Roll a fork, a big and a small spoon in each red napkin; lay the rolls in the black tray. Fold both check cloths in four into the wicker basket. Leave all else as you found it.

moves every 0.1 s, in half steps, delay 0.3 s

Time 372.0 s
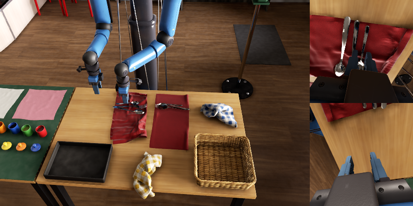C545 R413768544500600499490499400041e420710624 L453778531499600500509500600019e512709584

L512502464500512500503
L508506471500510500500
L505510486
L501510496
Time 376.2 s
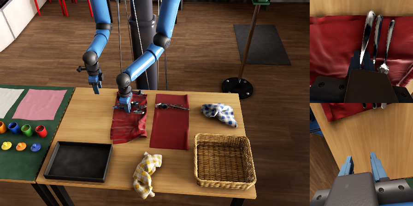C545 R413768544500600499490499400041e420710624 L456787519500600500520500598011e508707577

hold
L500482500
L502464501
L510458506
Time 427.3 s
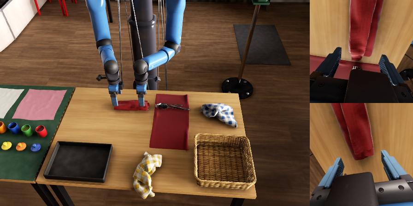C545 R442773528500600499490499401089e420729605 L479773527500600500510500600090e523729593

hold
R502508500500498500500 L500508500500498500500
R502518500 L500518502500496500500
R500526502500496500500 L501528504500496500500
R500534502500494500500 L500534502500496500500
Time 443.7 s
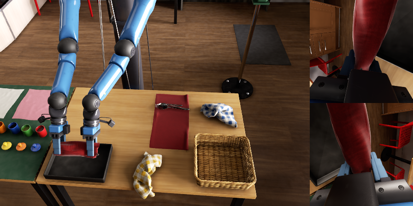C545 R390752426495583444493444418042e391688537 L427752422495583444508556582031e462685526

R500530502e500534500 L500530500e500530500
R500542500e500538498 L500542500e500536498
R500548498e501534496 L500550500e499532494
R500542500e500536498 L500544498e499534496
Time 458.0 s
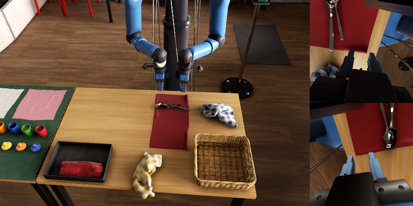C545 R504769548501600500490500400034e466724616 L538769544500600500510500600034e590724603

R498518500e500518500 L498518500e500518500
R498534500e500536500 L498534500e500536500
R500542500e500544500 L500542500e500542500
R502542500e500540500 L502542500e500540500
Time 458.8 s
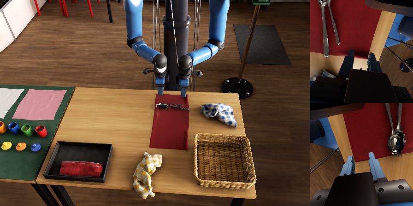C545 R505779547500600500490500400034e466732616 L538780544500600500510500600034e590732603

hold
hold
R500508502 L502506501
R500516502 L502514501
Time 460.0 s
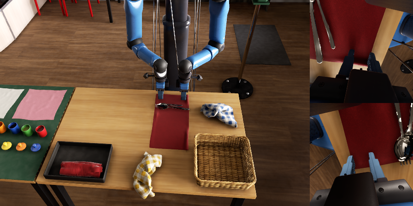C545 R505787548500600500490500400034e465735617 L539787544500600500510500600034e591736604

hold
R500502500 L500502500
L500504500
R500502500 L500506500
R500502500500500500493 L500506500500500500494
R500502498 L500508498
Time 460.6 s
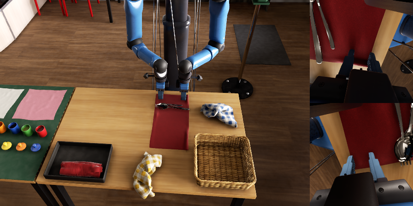C545 R505787548499600500490500400034e465735617 L539787544500600500510500600034e591736604

R499500496500500500490 L501508496500500500490
R499502494500500500490 L501506494500500500490
R500504492500500500490 L500506492500500500490
R500506492500500500490 L500506492500500500490
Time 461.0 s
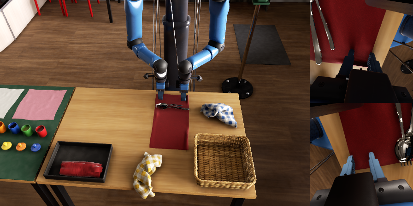C545 R505787548499600500490500400034e465735617 L539788544500600500510500600034e590735604

R498506492500500500490 L500506492500500500490
R498504492500500500490 L500504492500500500490
R498504492500500500491 L500506492500500500491
R498504492500500500493 L501506494498500500493
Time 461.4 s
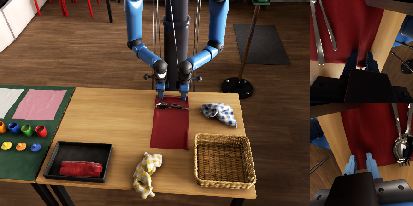C545 R505787547500600500490500400025e466736616 L538788543500600500510500600024e590736604

R499504494500500500493 L501504494498500500493
R499506496500500500493 L501504496500500498493
hold
L501506498
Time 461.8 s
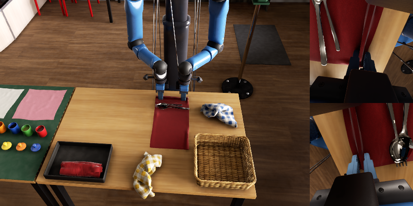C545 R504787545500600500490500400015e467736615 L538788542500600500510500600014e589736603

hold
R500504500
hold
hold
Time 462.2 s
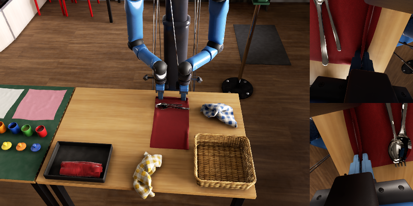C545 R504787545500600500490500400008e467736615 L538788541500600500510500600008e589736603

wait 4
R500498498 L501498498
R499490496 L501488496
R501478494 L500476492
R500468492 L499466488498500500500
R499468486496500501500 L498464482496500501500
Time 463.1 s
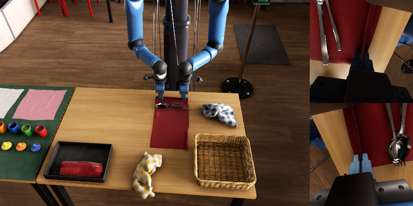C545 R504787545500600500490500400008e467736615 L538787541500600500510500600008e589736602

R499472480 L498470476496500501500
R498474476496500501500 L499476469496500499500
R498478474496500501500 L498480466496500499500
R497484470 L497486464
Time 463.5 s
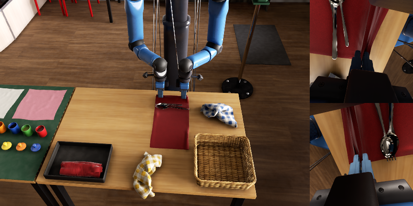C545 R504781542500600499490498400008e468736613 L538780538500600498510502600008e587736601

R498488467498500500500 L497492462
R498492467500500500500 L497498462502500500500
R496496468502500500500 L497502464504500499500
R498500467504500499500 L497506464506500501500
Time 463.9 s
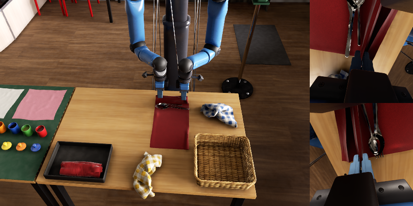C545 R504776536499600496490496401008e471737609 L537776530500600496510504599008e583737596

R498504467506500501500 L498508466508500500500
R497506470508500500500 L498512466510500500500
R497506472510500500500 L498514467510500500500
R498506474508500500500 L497512472508500498500
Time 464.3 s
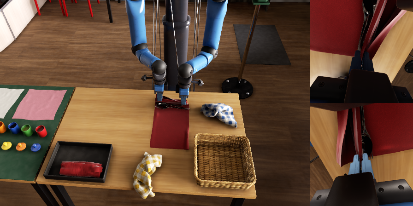C545 R503776528500600500490499400008e475737600 L536777521500600501510499600008e577737587

R499506478506500499500 L499510478508500498500
R499506486506500499500 L500506484
R500504490 L500504490502500500500
L499502494
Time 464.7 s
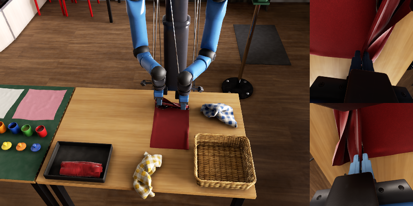C545 R502777522500600506490506401008e477736593 L536780515501600507510493599008e574736580

R500498500500500500500
hold
R500500500
hold
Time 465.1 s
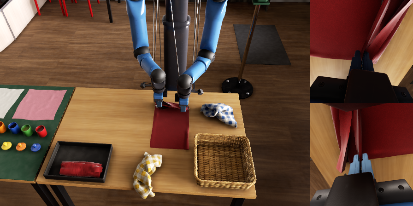C545 R502778520501600508490508401008e477736590 L535781513501600509510491599008e572735577

hold
hold
hold
R499506494 L501510494502500500500
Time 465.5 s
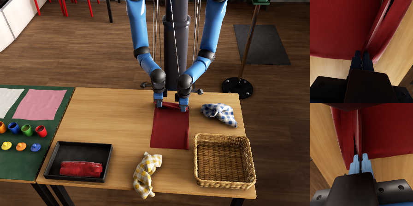C545 R502778520501600508490508401008e477736590 L535781513501600509510491599008e572735577

R499514488500500500508 L499520488502500500508
R500512490 L500516490
R499506494500500500509 L500508492498500500509
R498510490 L501506485
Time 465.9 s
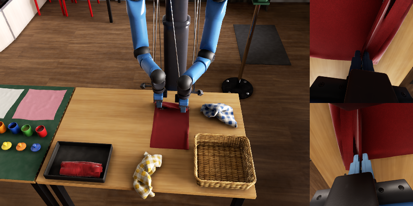C545 R502779519501600508490508401008e478736589 L535783512501599510510490599008e571735576

R500516482 L499508478
R500518473 L497508472
R496518468 L497506470
R495514464 L498502466
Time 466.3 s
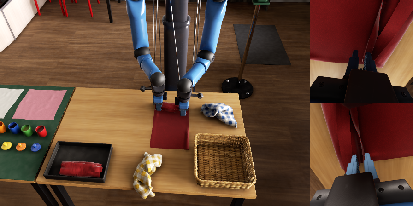C545 R502782517501600508490508401017e478735588 L535785509501600510510490599017e571735574

R497504462500500500505 L498498466500500500505
R498490467496500501500 L497488472496500501500
R499478469494500501511 L498476474492500502511
R498468459490500500500 L498466466490500500500
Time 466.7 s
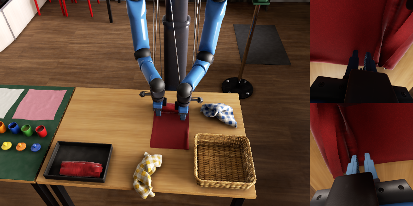C545 R501785509501600508490508401017e479734581 L535786501501599510510490599017e568732567

R495464446490500500500 L497462453488500501500
R495472435492500500500 L496470441490500500500
R496484431496500501503 L495484435494500499503
R495494429 L494492433
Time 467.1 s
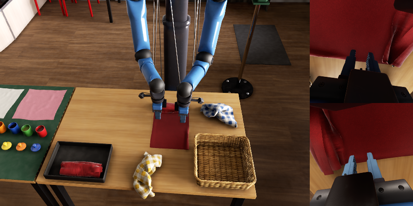C545 R500780501500600503490503400028e480733577 L534780494500600504510496599028e567731565

R495496429 L497496435
R495496429 L497498437
R495498429498500500503 L495498437500500500503
R496500431 L495500435
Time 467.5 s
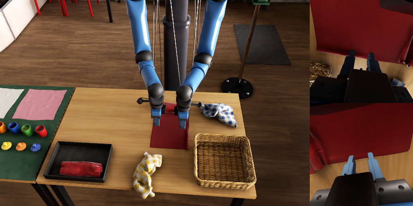C545 R499777485500600501490501400031e482728565 L532777480500600500510500600031e564727555

R494504433 L495504437
R496512441 L495512446
R497518453 L496518458
R497518470 L497518472
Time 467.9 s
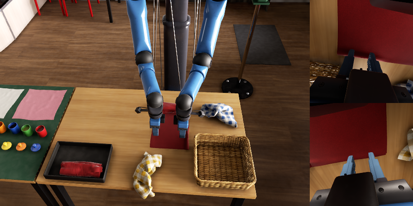C545 R497777468499600500490500400034e483716546 L531777464500600501510499600034e559716538

R498512482 L500512484
R500506492 L501504494
hold
R500500502
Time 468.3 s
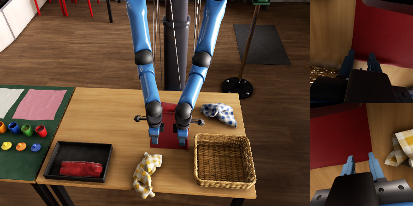C545 R496781460499600500490500400034e484709539 L530781457500600501510499600034e558709531

hold
hold
L500500500
R500502502500500500503 L500504500500500500503
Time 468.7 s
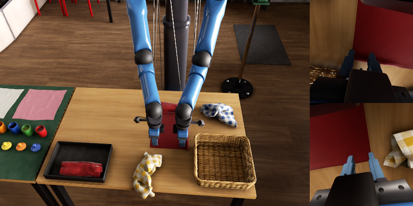C545 R496781460499600500490500400034e484708537 L530781457500600500510500600034e557708530

R501510504 L499510502
R501518506500500500506 L499516504500500500506
R501522506 L499522506
R503518505500500500504 L499520504500500500506
R503512503 L499514502
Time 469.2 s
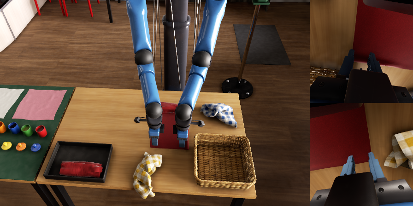C545 R496783460499600500490500400034e484708538 L530783457500600500510500600034e557708530

R500508502 L498508500
hold
hold
L500498502
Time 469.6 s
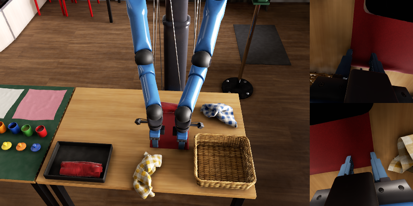C545 R497787461499600500490500400041e484708538 L530787457500600500510500600042e557707530

hold
hold
R500502502 L500502500
R500504502 L500506500
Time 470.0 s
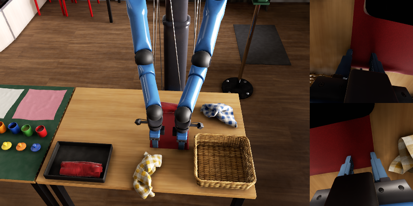C545 R497787461499600500490500400041e484708538 L530787458500600500510500600042e557707530

R500506500 L500506500
R500506500 L500510502
R500506502500500500493 L500510502500500500493
R501506504 L501510504
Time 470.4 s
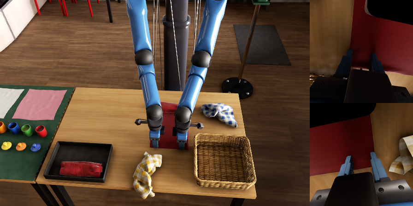C545 R497787461499600500490500400041e484708537 L530787458500600500510500600042e557707529

R501508504502500500490 L501510506502500500490
R499508506 L500508510
R500506508502500500490 L500508510500500500490
R500508510502500500490 L502510510
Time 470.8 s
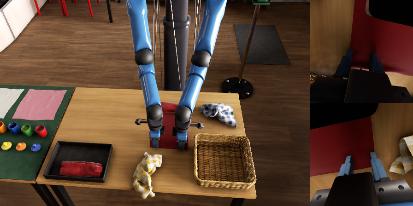C545 R497787462499600499490499400041e484708538 L530788458500600499510501600042e557707530

R500508508500500500490 L502510508502500500492
R500506508 L502508510
R500508508502500500495 L502508510502500500494
R500506508 L502510510
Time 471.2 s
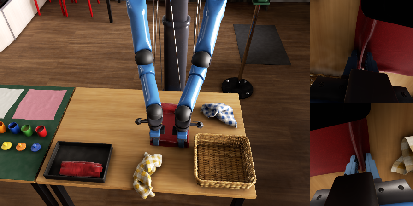C545 R497787463500600500490500400022e484709539 L530788459500600499510501600022e557710532

R500506508502500500495 L500508510
R500506508502500500495 L500508510
R500506508 L502508508
hold
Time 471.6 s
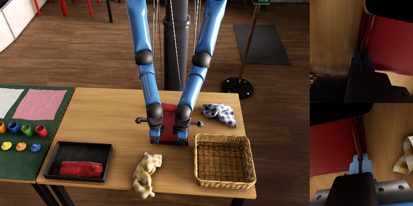C545 R497787464500600499490499400009e484711541 L530788460500600499510501600009e558711533

hold
hold
hold
hold
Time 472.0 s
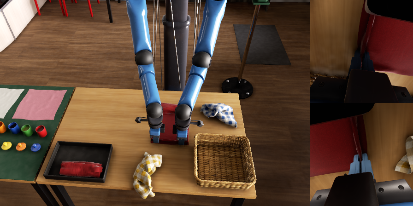C545 R497787465500600500490500400007e484712542 L530788461500600499510501600009e558712534

hold
R500504502 L501506506
R499492506 L500494510
R501476512 L502480516
R502458524498500500500 L502460526
R504450540 L502450541498500500500
R504452550496500501500 L502452551496500501500
R503458555496500501500 L503458557496500501500
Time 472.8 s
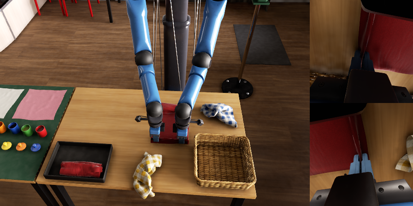C545 R497785466500600500490500400007e484714544 L530786463500600500510500600009e559714537

R504464559496500501500 L504464559496500499500
R504470561494500501500 L504470561496500499500
R505476563494500501500 L505476563494500501500
R505480565494500499500 L505480565494500501500
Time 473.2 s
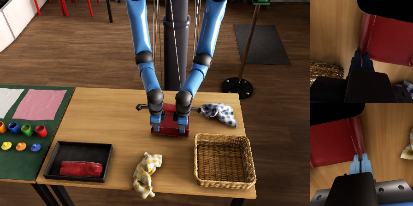C545 R498775476500600497490497401007e483723556 L531775473499600497510503599009e562723548

R506484567494500499500 L506484567494500499500
R506488567494500501500 L504486567494500499500
R504490567494500501500 L504490567494500501500
R504490567494500501500 L504490567494500501500
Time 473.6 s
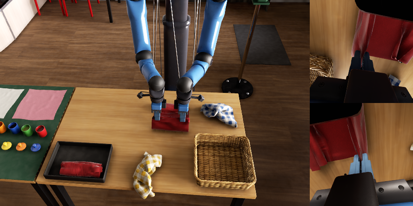C545 R500769490499600492490492401007e481730570 L533769487499600492510508599009e566730562

R504492567496500499500 L506492567496498499500
R506494567496500499500 L506494567496500499500
R506498567496500501500 L504498569496500501500
R504500567496500501500 L504500569496500501500
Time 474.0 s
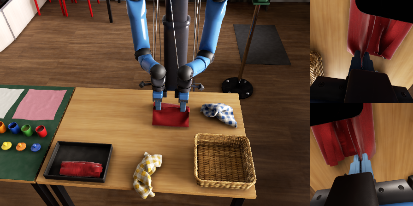C545 R501766507498599486490486401007e478735588 L534766504498599486509514599009e572735579

R504502569496500501500 L506502567496500501500
R506504568 L506504567
R506506567 L504508569
R504510567 L504510569
